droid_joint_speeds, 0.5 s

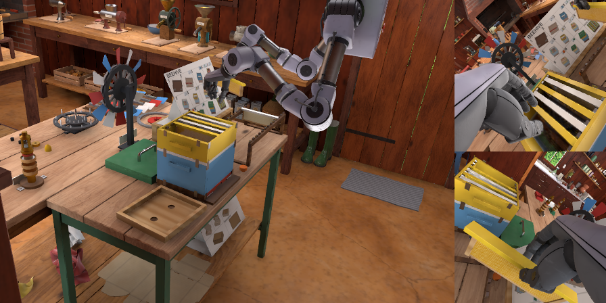R joints 21 -3 99 34 -94 -50, 540 -142 349, 5 10 -99, 49 87 11, 12, tips 15 33 124, 22 61 125, 5 60 125, -12 43 56, -28 40 51. L joints -7 37 133 43 -74 -1, 430 299 408, 8 -5 -100, -87 48 -10, 23, tips 15 -28 125, 22 -66 125, 5 -65 125, -11 -40 66, -27 -38 60. Torso joints 788. Base. Camera -115 1715 962, 29 -84 -46, -93 -36 8

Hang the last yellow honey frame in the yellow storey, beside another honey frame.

[0.00, 0.01, 0.00, 0.01, 0.00, 0.00, 1.00, 0.000, 0.000, 0.000, 0.000, 0.000, 0.000, 0.000, 0.000, 0.000, 0.000, 0.000, 0.000, 0.000, 0.000, 0.000, 0.00, -0.02, 0.00, -0.01, -0.01, -0.01, 0.77, 0.000, 0.000, 0.000, 0.000, 0.000, 0.000, 0.000, 0.000, 0.000, 0.000, 0.000, 0.000, 0.000, 0.000, 0.000, 0.000, -0.015, 0.278, 0.474]
